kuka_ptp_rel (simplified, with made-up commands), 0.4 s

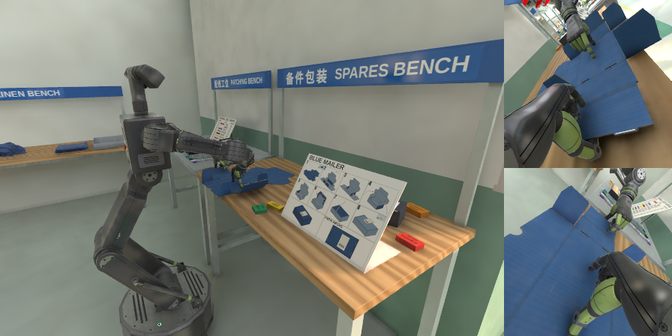R joints 77 33 -101 86 113 -40 -53, 473 -42 13, 2 6 -100, 2 100 6, 75, tips 14 -20 118, 15 97 126, 6 43 74, -10 40 66, -22 39 60. L joints 67 57 -91 81 134 -45 -81, 489 236 5, 6 -20 -98, -26 94 -21, 32, tips 17 -14 109, 16 -79 109, 6 -44 74, -10 -40 66, -22 -39 59. Torso joints 453. Base. Camera -119 -1263 543, 47 83 -31, 86 -50 -3

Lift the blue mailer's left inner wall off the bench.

R: GRIP(59.7)
R: SET_thumb({thumb_x -1.0, thumb_y 0.1, thumb_z 0.5})
L: PTP_REL {A1 -2.47, A2 -0.14, A3 2.56, A4 -0.26, A5 3.56, A6 0.01, A7 -3.30}
L: GRIP(33.0)
